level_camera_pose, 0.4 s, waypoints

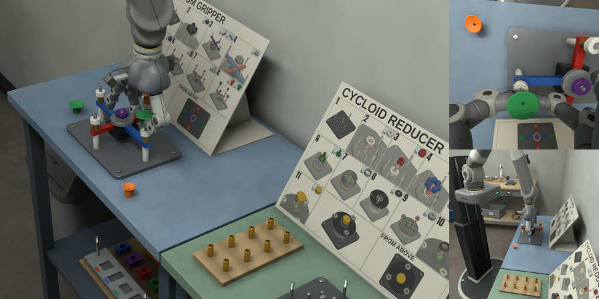R -136 849 1388, -6 100 8, -59 -10 80, 12, tips 0 -21 158, 30 100 175, 0 14 160, -30 103 174. Camera 962, 3 55 83, 100 -5 0
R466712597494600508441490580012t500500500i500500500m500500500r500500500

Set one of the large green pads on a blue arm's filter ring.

R466713597494600505441492580000t500505497i500499500m500490495r500505496
